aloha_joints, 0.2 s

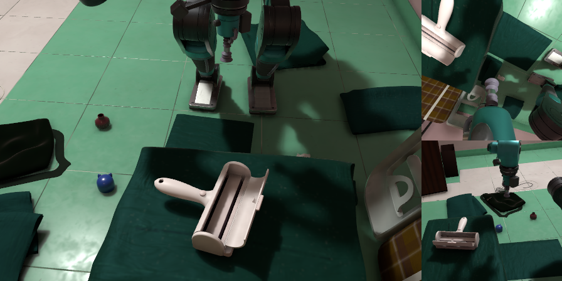R joints 103 22 -67 106 -124 104 126, 453 -10 435, 8 -1 -100, -81 -58 -6, 40. Torso joints 21. Camera 1098 19 844, -71 -6 -70, -10 100 1
[1.798, 0.387, -1.177, 1.843, -2.169, 1.810, 2.208, 1.00, 0.021]

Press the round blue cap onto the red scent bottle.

[1.764, 0.509, -1.239, 1.944, -2.268, 1.694, 2.220, 1.00, 0.022]
